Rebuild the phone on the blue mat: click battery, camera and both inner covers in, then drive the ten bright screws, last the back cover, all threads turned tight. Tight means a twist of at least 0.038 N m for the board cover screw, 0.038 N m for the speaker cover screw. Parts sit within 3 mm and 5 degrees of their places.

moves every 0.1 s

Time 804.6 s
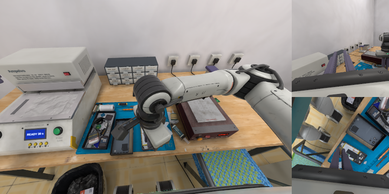C546 R504605285501600500442500581009e575546306 L410537300561499579579500439024e382515176 E495546

R500500501500441500500
R499500501500442500500
R499500500500442500500
R500500500500442499500
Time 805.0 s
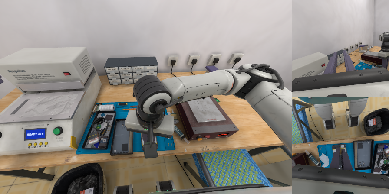C546 R504605285500600501400500506009e575546306 L410537300561499579579500439024e382515176 E495546

R500500500500442499500
R499500500500441500500
R499500499500441500500
R500500499500442500500
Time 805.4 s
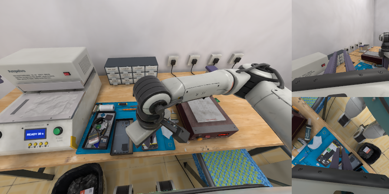C546 R504605285500600501433501426009e575546306 L410537300561499579579500439024e382515176 E495546

R500500499500446500500
R501501500500466500500
R501503500500492500500
R501503500500523500500
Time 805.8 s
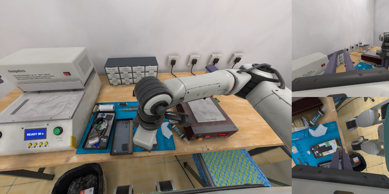C546 R504606285500600501461501408009e575546306 L410537300561499579579500439024e382515176 E495546

R500502500500547500500
R500502500500557500500
R500502500500559500500
R501502500500560500500e500501500
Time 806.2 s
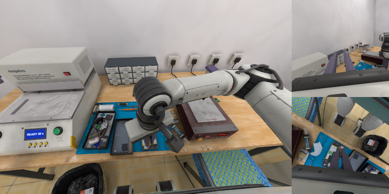C546 R504606285500600501406501467009e575546306 L410537300561499579579500439024e382515176 E495546

R501502500500560500500
R501502500500560500500
R501502500499560500500
R501502499500560501500
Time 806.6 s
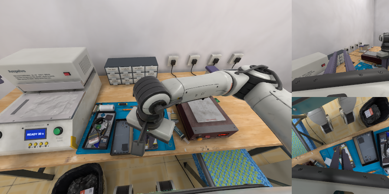C546 R504606285501600500415501553009e575547306 L410537300561499579579500439024e382515176 E495546

R501502499500559500500
R501502499500559500500
R500502500500560500500
R500502500500560500500
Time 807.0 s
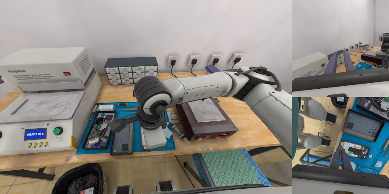C546 R504606285501600500488500599009e575548306 L410537300561499579579500439024e382515176 E495546

R500502499499560500500e503499500
R501502499500560500500
R501502499500560500500
R500502500500559500500
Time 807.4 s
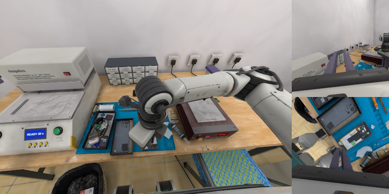C546 R504606284500600499570501572009e576548306 L410537300561499579579500439024e382515176 E495546

R500503500500559500500
R500503500500560500500
R500502499499560500500
R500502499499560500500
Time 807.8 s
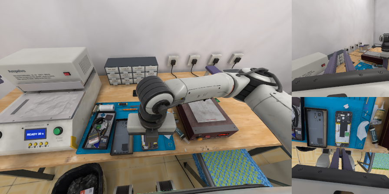C546 R504606284499600500600501491009e576549306 L410537300561499579579500439024e382515176 E495546

R500503500499556499500
R500503500500535499500
hold
R500502500500503500500
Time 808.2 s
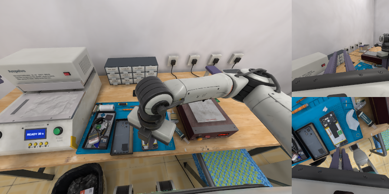C546 R504606284499600500588501452009e576549306 L410537300561499579579500439024e382515176 E495546

hold
hold
R499500500
R499499500500496500500
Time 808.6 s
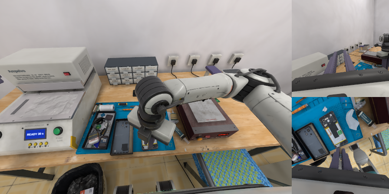C546 R504605284499600500588501452009e575549306 L410537300561499579579500439024e382515176 E495546

R499498501500476500500
R500499501500454500500
R500500500500444500500
R501500499500442500500
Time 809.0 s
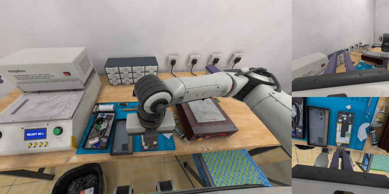C546 R504605284500600499598500518009e575549306 L410537300561499579579500439024e382515176 E495546

R501500500500441500500
R501500500500441500500
R500500500500442500500
R500500500500442500500
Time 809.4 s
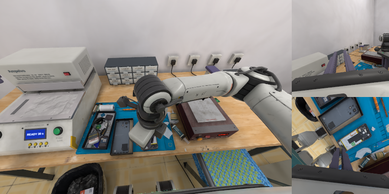C546 R504605284500600499557500582009e575548306 L410537300561499579579500439024e382515176 E495546

R500500501500442500500
R500500501500441500500
R500500501500441500500
R500500500500442500500
